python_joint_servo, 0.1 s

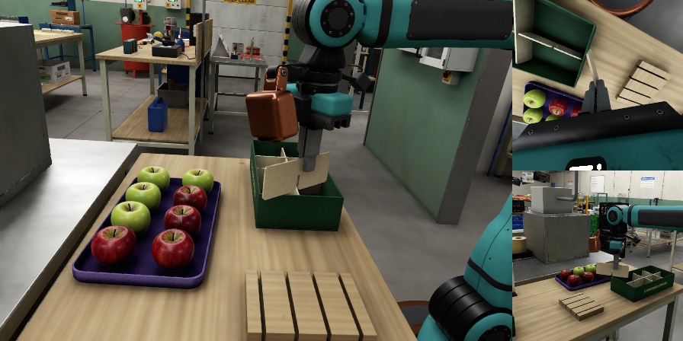R joints -12 -15 108 0 87 -28, 496 90 1014, 0 0 -100, -63 77 1, 2. Camera 591 675 1238, -2 -92 -39, -100 -1 8
arm.servo_j([-0.203, -0.257, 1.887, 0.005, 1.511, -0.485])
arm.gripper.move(0.002)

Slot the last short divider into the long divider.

arm.servo_j([-0.129, -0.275, 1.902, -0.004, 1.517, -0.348])
arm.gripper.move(0.000)
